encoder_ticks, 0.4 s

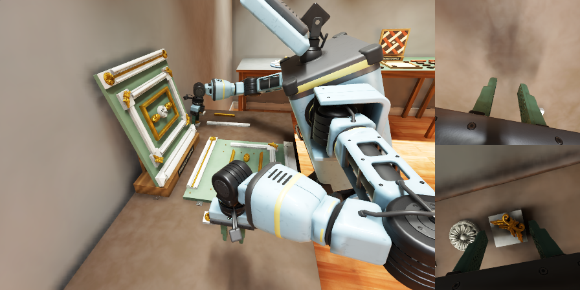R joints 86 34 -54 62 56 -82 20, 665 -344 32, 22 0 -98, -2 -100 0, 66. L joints 109 101 -95 132 -96 81 -60, 300 453 97, 0 0 -100, 100 -1 0, 34. Torso joints 420. Base. Camera 244 796 623, 20 -81 -54, -98 -21 -5
3030,2438,1431,2754,2688,1113,2280,66,3292,3200,971,3548,956,2975,1370,34,420,0,0,2048

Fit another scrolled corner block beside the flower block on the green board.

3022,2434,1430,2744,2684,1125,2276,66,3293,3200,971,3548,956,2975,1370,34,420,0,0,2048
